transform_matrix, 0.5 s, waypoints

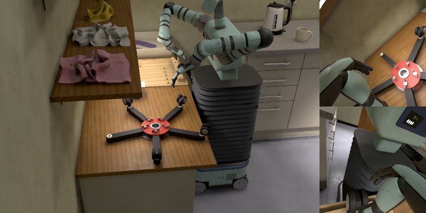R 251 -188 130, -22 -28 -93, -74 67 -3, 58, tips 13 4 104, 20 75 105, 5 75 105. L 361 470 311, 0 0 -100, -98 -18 0, 81, tips 13 10 103, 18 -89 104, 3 -90 105. Base. Camera 649 1941 1123, -10 -84 -54, -99 12 0
right matrix: -0.637 -0.739 -0.221 0.251 -0.685 0.674 -0.279 -0.188 0.355 -0.026 -0.935 0.130; gripper: 0.058; thumb: 0.013 0.004 0.104; index: 0.020 0.075 0.105; middle: 0.005 0.075 0.105
left matrix: 0.178 -0.984 -0.003 0.361 -0.984 -0.178 0.000 0.470 0.000 0.003 -1.000 0.311; gripper: 0.081; thumb: 0.013 0.010 0.103; index: 0.018 -0.089 0.104; middle: 0.003 -0.090 0.105
base: 0.000 0.000 0.000

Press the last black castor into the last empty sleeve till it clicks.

right matrix: -0.865 -0.186 -0.465 0.249 -0.154 0.982 -0.106 -0.195 0.477 -0.020 -0.879 0.123
left matrix: 0.178 -0.984 -0.003 0.360 -0.984 -0.178 0.001 0.469 -0.002 0.003 -1.000 0.311; middle: 0.003 -0.089 0.105
